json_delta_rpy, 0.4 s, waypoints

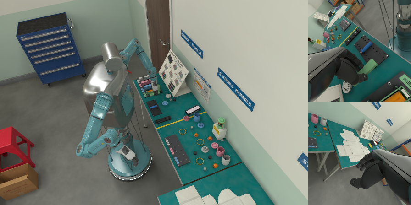R 287 -521 330, 1 0 -100, 91 -42 1, 38, tips 15 20 125, 21 73 125, 4 73 125. L 262 347 76, -7 13 -99, -48 86 15, 18, tips 15 -27 125, 21 -61 125, 4 -60 126. Base. Camera 628 -1171 1536, -17 68 -71, 98 17 -7

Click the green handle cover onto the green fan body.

{"right": {"position": {"x": 0.4, "y": 0.2, "z": 0.3}, "thumb": {"thumb_x": -0.6, "thumb_y": -1.5, "thumb_z": 0.0}, "middle": {"middle_x": 0.0, "middle_y": 0.2, "middle_z": 0.9}}, "left": {"position": {"x": -49.0, "y": 63.8, "z": -8.0}, "rotation": {"roll": 1.8, "pitch": 1.3, "yaw": 1.1}, "grip": 0.04, "thumb": {"thumb_x": 2.9, "thumb_y": -33.1, "thumb_z": -12.7}, "index": {"index_x": -0.6, "index_y": 17.9, "index_z": -7.6}, "middle": {"middle_x": 0.7, "middle_y": 12.1, "middle_z": -5.3}}, "base": {"forward": -0.6, "left": -0.3, "turn_left": 0.0}}
